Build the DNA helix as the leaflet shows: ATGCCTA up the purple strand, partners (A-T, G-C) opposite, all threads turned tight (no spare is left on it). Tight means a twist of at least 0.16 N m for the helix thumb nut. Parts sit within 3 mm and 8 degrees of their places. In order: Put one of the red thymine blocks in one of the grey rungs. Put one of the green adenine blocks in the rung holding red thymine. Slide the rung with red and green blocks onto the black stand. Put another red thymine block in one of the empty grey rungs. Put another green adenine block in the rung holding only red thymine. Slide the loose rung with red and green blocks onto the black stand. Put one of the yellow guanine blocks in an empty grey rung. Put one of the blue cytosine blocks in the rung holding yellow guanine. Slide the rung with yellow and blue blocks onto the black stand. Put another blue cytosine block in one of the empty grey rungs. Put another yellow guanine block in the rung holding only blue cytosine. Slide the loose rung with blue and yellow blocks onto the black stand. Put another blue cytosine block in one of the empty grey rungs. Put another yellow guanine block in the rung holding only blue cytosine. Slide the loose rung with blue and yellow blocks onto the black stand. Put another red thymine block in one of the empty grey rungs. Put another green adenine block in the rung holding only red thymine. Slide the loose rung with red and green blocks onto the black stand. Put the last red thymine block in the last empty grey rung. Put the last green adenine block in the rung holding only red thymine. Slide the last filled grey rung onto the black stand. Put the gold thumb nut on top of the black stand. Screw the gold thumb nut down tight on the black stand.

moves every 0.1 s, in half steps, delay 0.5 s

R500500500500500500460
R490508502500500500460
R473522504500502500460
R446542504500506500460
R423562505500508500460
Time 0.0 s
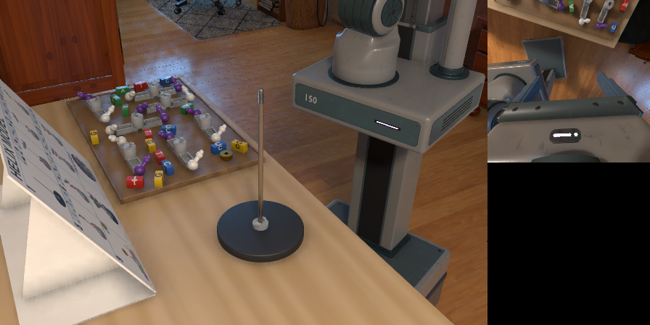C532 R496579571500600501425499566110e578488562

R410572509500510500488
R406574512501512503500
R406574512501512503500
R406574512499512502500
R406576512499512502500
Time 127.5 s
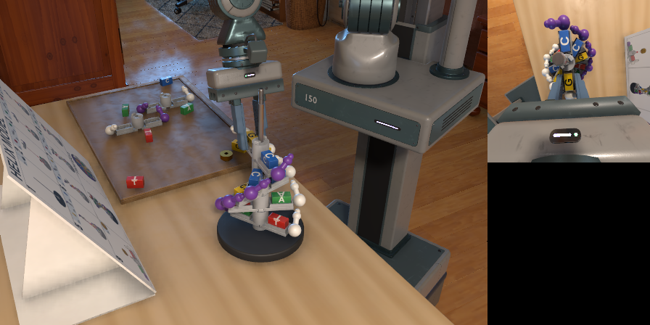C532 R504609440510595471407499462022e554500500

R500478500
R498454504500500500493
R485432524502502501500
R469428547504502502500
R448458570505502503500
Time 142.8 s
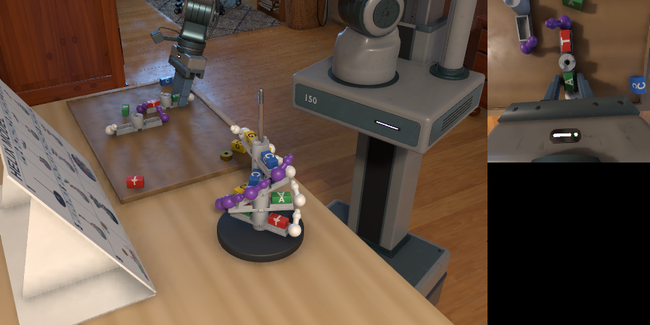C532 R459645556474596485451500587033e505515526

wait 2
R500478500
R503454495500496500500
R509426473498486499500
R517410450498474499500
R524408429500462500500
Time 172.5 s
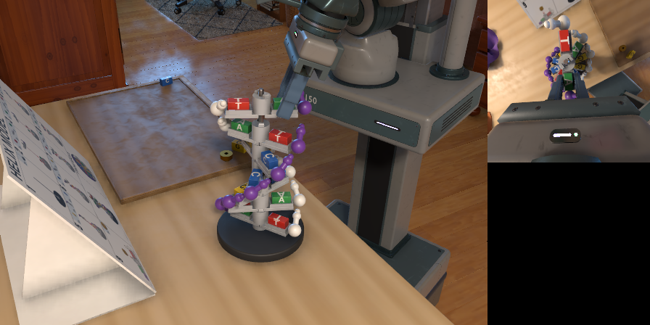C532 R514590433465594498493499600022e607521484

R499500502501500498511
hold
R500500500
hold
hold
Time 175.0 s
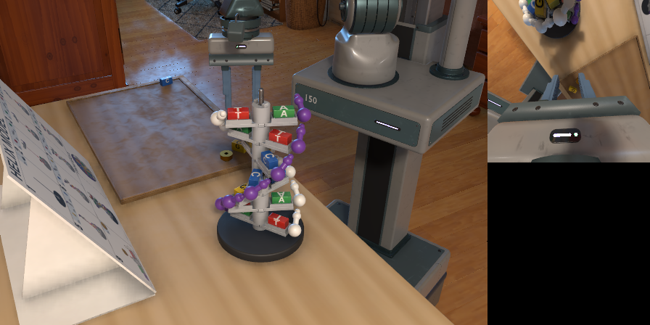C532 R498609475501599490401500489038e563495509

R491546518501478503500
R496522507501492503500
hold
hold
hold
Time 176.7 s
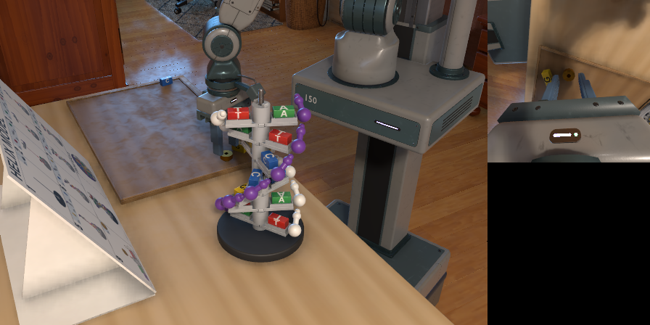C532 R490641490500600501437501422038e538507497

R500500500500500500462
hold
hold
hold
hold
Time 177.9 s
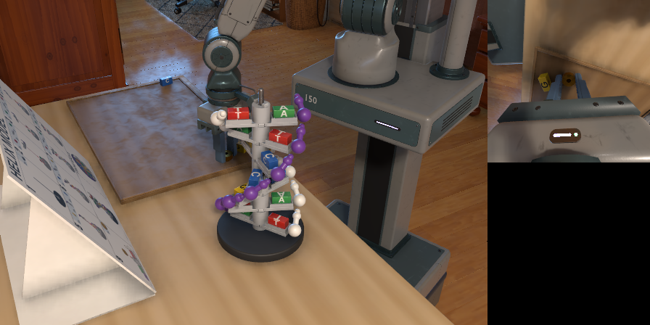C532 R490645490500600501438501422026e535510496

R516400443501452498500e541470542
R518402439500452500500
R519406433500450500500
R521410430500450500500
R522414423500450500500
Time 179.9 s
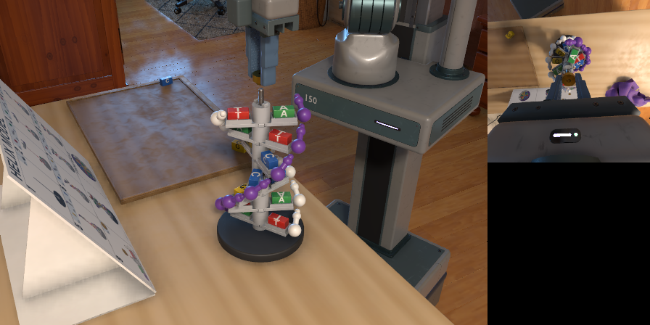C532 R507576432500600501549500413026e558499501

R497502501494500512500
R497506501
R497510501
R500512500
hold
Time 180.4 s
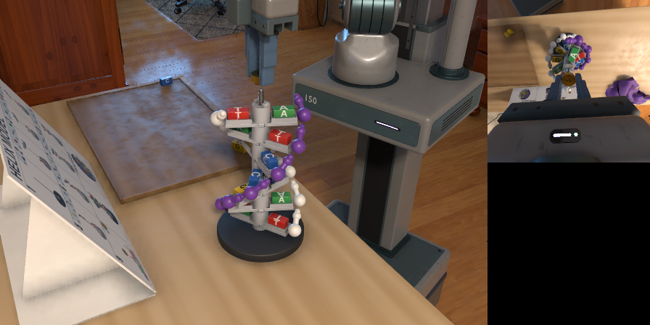C532 R506576432497600499549501413026e559499502

R500502500
hold
hold
R500504500
R500510500
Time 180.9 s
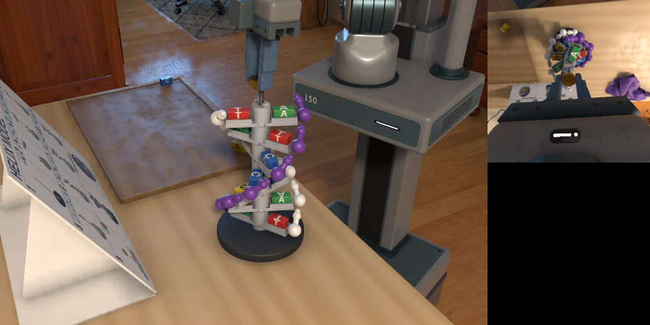C532 R505578432493600497549501413026e560498504

R500514500
R500516500502500501500
R502516501
hold
hold
R502504501
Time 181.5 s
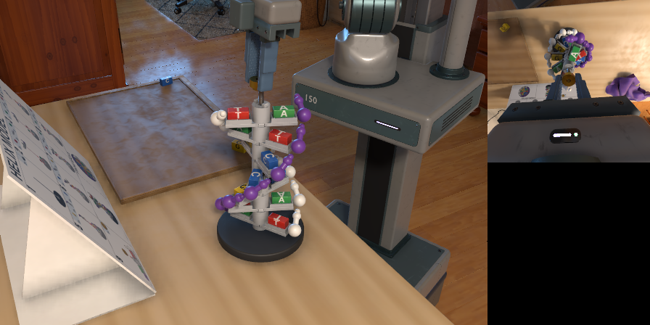C532 R505578432492600496549500413026e560498504

R500496500499500502500
R504488502497498505500
R507484504495498509500
R505488503496498507500
hold
hold
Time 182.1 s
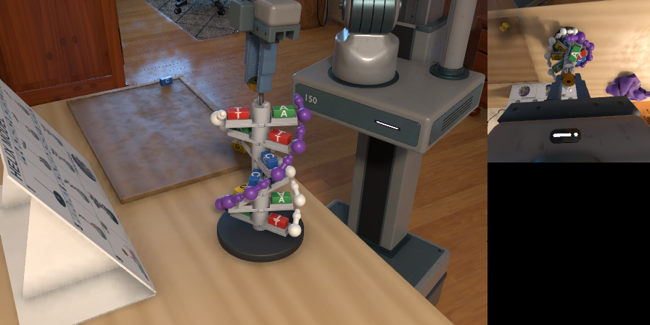C532 R505579432492600497549501413024e560498503

hold
hold
hold
hold
R500500500495500506500
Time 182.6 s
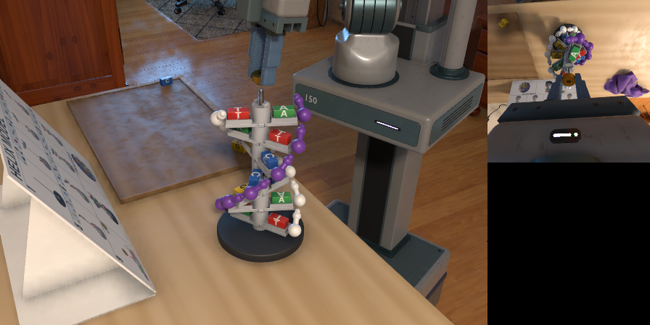C532 R506577432487599494550501414024e562496507

R500502500491500513500
R500504500492500511500
R500506500
R497508501
R500506500
R500508500
R500510500
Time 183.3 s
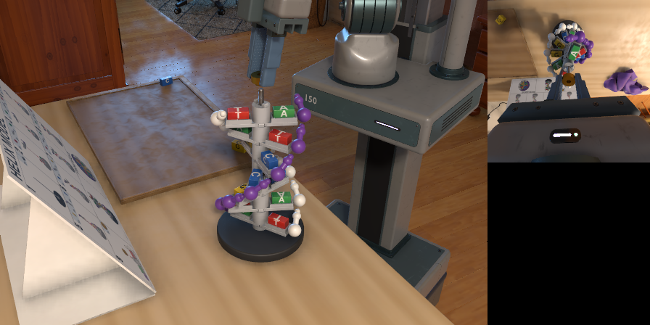C532 R506577432483598491550501414024e563495509

hold
hold
hold
R500506500
R500510500
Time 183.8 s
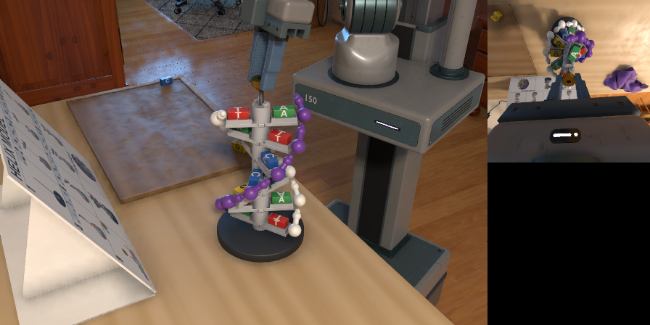C532 R506579432480597489550500414024e564495509

R500510500
R500508500
R500506500
hold
hold
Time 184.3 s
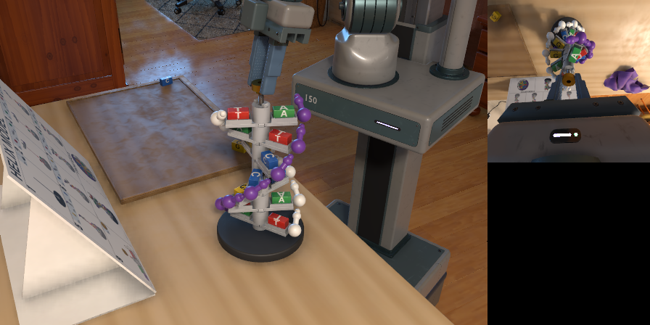C532 R506580432481597489550500414024e564495509

hold
R497500501500500500510
R497500501500500500509
hold
hold
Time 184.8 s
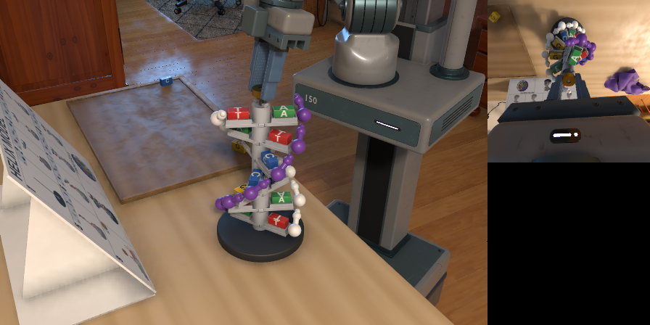C532 R506582432481598489550501414024e564495508

R503500499504500493500
R503500499509500482500
R500500500512500477500
R499500502515500476500
R502498501512500481500
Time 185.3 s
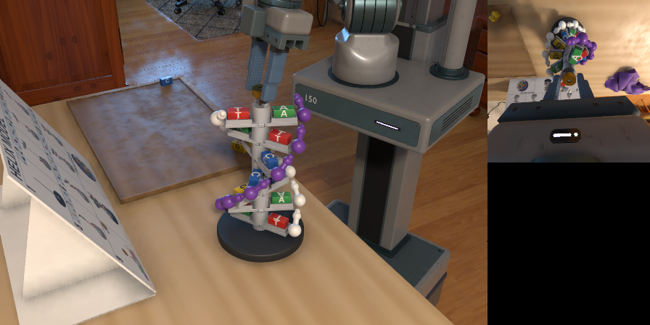C532 R506582432481598490550501414033e563495508

hold
hold
hold
hold
R500500500500500500467
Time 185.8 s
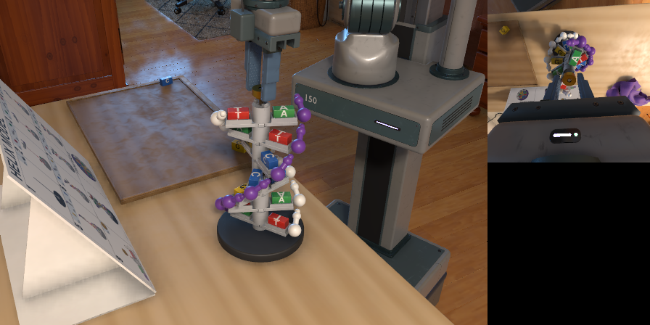C532 R506582433497600499550501413033e559499503

hold
hold
hold
R499500502500528500500e510502494
R499502502500574500500
R499502502500606500500
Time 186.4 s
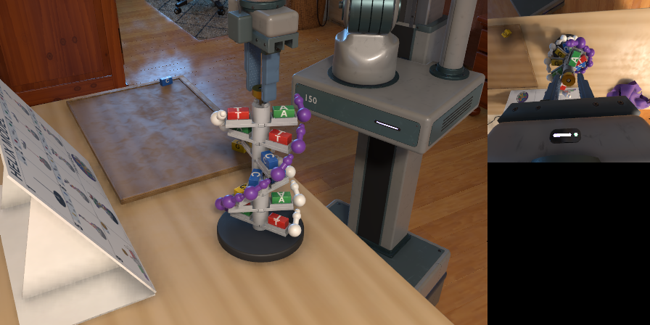C532 R506582432499600500550501414028e558500501

R499502502500618500500e522506484
R498502504500620500500
R498502504500618500500
R500502504500618500500e525510482
R500502504500620500500
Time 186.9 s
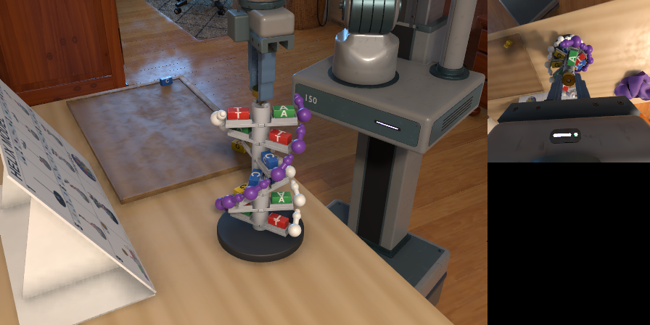C532 R506582432499600500527501404024e559500500

R500502504502620501500
R500502504500618500500e527516478
R500502504500618500500
R503502504503620499500
R503502504503620499500e529520470
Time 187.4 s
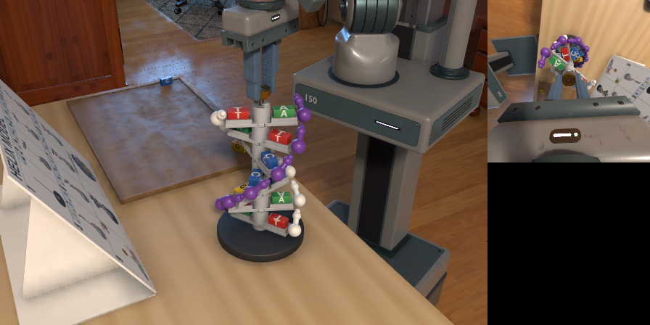C532 R506582433499600500427500432024e565502496

R503502504501620498500
R503502504501618498500e529528470
R503502504501618498500
R503502504501620498500
R503502504501620498500e526534466
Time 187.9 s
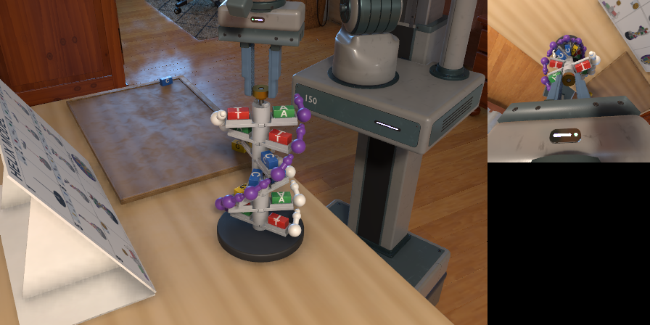C532 R506582433499600500406499535024e572506490

R502502501500618500500
R502502501500618500500
R502502501501618498500e522542466
R502502501501620498500
R502502501500620500500
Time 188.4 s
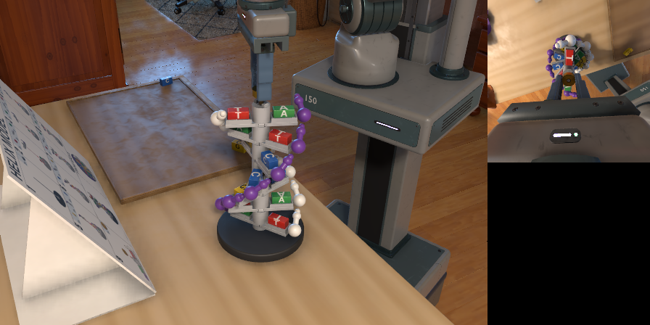C532 R506582433499600500490500600024e579512483

R500502500500618500500e513542471
R500502500501618498500
R500502500500618500500e508544472
R500502500500620500500
R499502502500620500500e504542475
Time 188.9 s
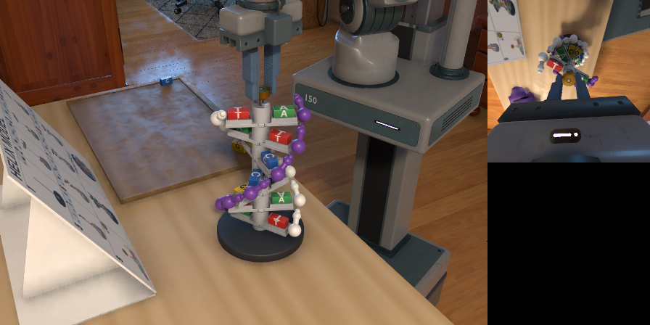C532 R506582433499600500585501553024e585523474

R499502502500592500500
R500502500500544500500
R500502500500512500500
hold
hold
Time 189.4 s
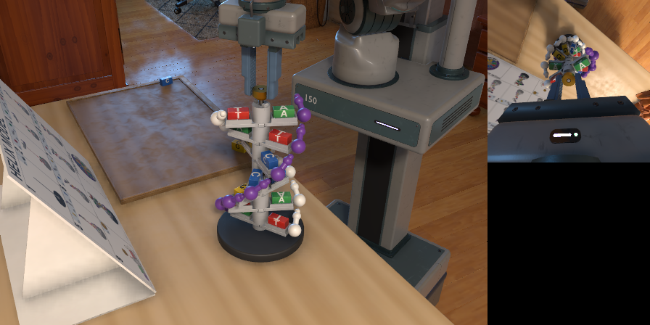C532 R506582433499600501585501448024e588533467

R500502500500500500510
R500502500500500500509
hold
R499500502
R499500502500474500500
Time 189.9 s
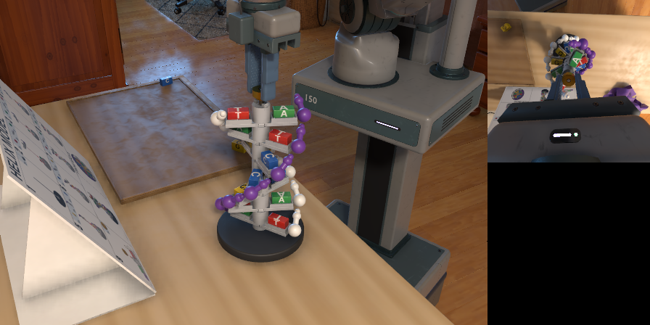C532 R506582433499600501557501418024e588537465

R500500500500430500500e497480510
R500500500500398500500
R500498500500388500500
R502498501500388500500e493464521
R502500501500388500500
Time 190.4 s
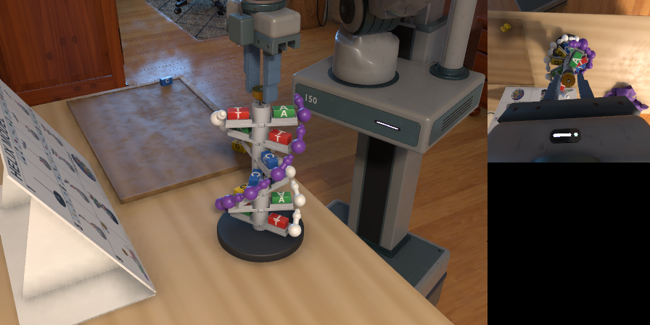C532 R506583433499600501556501417033e588537465

R503500499500388500500
R502498501500388500500e489464526
R499498502500388500500
R499500502500388500500
R499500502500388500500e481464528
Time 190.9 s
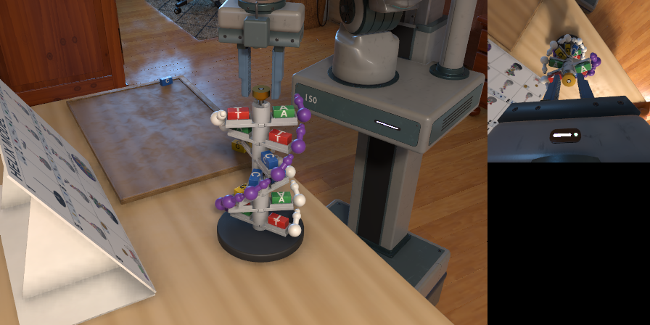C532 R506583433499600500599501489033e587529470

R501500503500388500500
R500500500500388500500e480470526
R499498502500388500500
R499500502500388500500
R500500500500388500500e475474527
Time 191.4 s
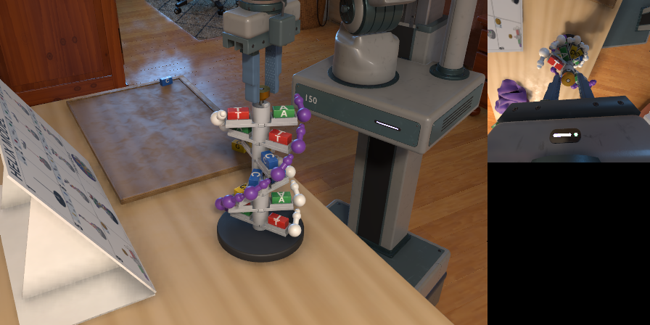C532 R507583433499600501559500581033e584519477

R499498502500388500500
R500498500500388500500
R499500502500388500500e475482523
R497500501500388500500
R498500499500388500500
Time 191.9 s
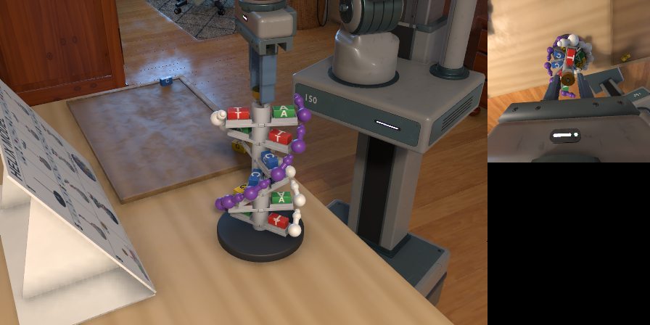C532 R507583433500600501459499591033e578510485

R498498499500388500500e477486518
R500500500500388500500
R501500498500388500500
R497500501500388500500e480492517
R498498499500388500500
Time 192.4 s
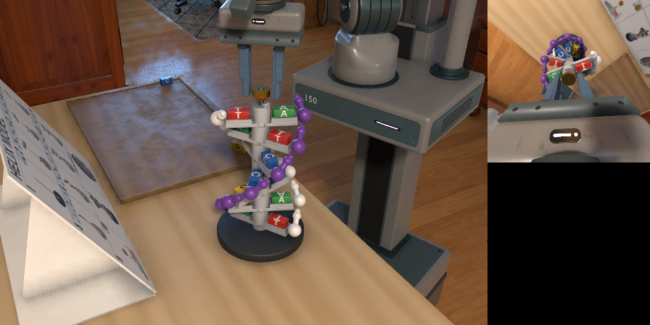C532 R507583433499600501401499510033e570505491

R501500498500388500500
R500500500500388500500
R500500500500388500500e484494514
R501500498500388500500
R501500498500412500500
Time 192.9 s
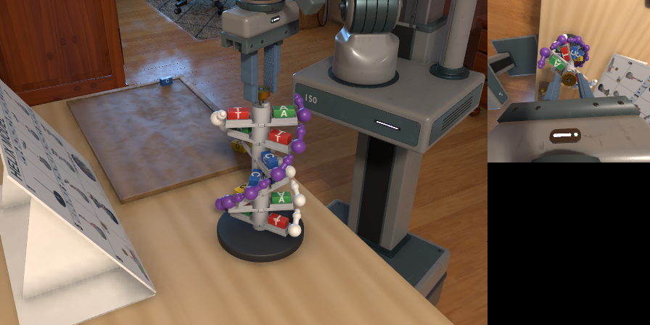C532 R506583433499600501441500419033e564502496

R499500502498458499500
hold
R500500500500500500500
hold
R500500500500500500467
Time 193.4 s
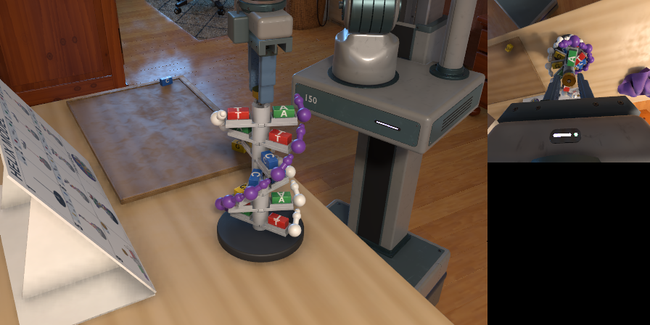C532 R506583432499600501541501409033e559500500

hold
hold
hold
R500500500500526500500
R499500502500570500500e514504489
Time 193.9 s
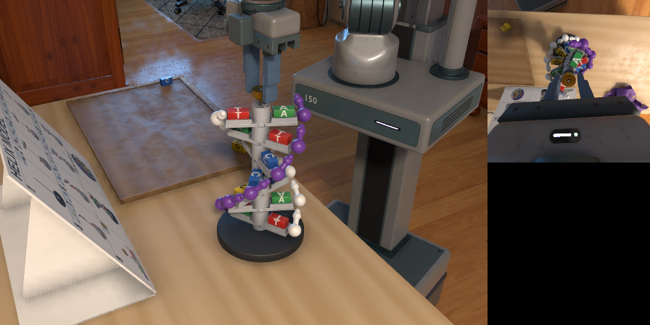C532 R506583433499600500557501418033e558500501

R499500502500600500500
R499500502500610500500
R499500502500612500500e522506484
R499500502500614500500
R501500503500614500500
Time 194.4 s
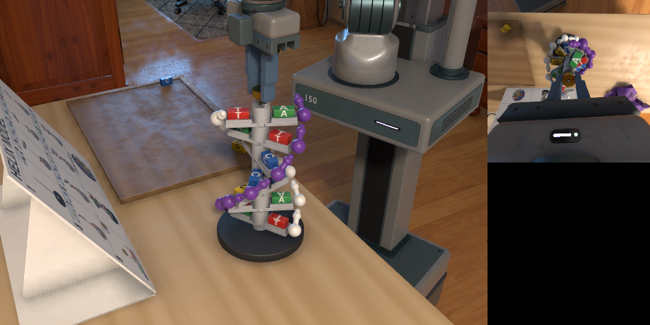C532 R506583432499600500551501414024e558500501

R500500504500612500500e524510483
R500500504500612500500
R500500504500612500500
R500500504500612500500e526514480
R503500504500612500500
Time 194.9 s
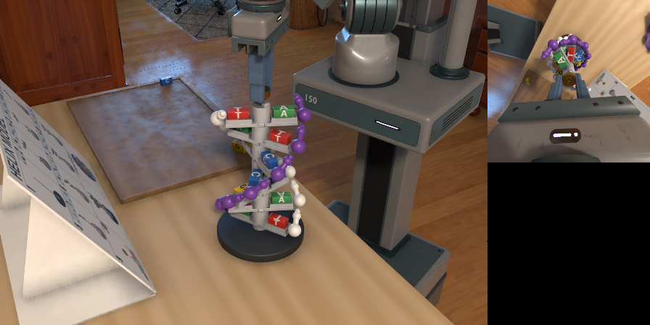C532 R506583433499600501456500410024e563501497

R503500504500612500500
R503500504500612500500e528518476
R503500504500614500500
R503500504501614498500e528526472
R503500504501612498500
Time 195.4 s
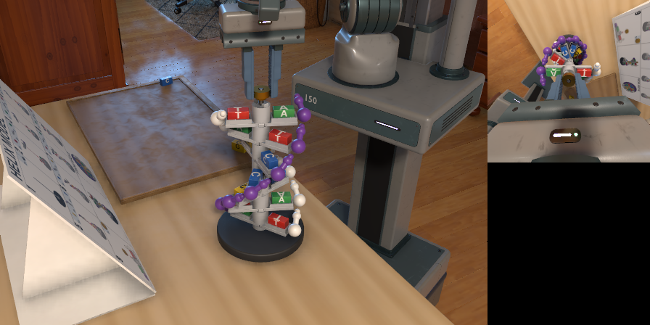C532 R506583433499600500400499493024e569504492

R502500501500612500500
R501500503500612500500e526530468
R504500502500612500500
R502500501500612500500
R502500501500612500500e520538470
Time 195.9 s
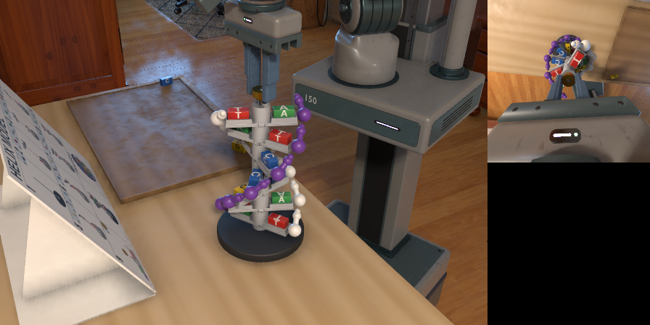C532 R506583433499600500445499583024e577509486

R502500501500612500500
R502500501500612500500e517540471
R502500501500612500500
R500500500500612500500e512540472
R500500500500612500500
